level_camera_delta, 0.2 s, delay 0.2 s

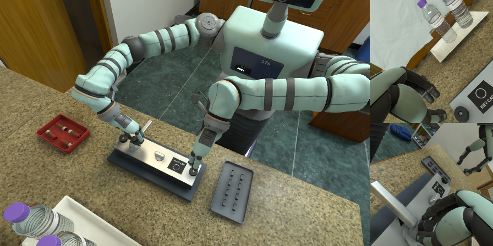R -124 542 347, 0 100 0, 90 0 -43, 17, tips 13 24 105, 21 53 106, 5 54 105. L 73 491 255, 0 100 -1, 44 1 90, 20, tips 12 -23 105, 20 -56 106, 5 -56 106. Base. Camera 646, 6 79 61, 100 -8 0

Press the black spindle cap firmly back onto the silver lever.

R499498499500500500485t500503499i499497499m500499499 L500500500500500500501t500500500m500500500 B500500500
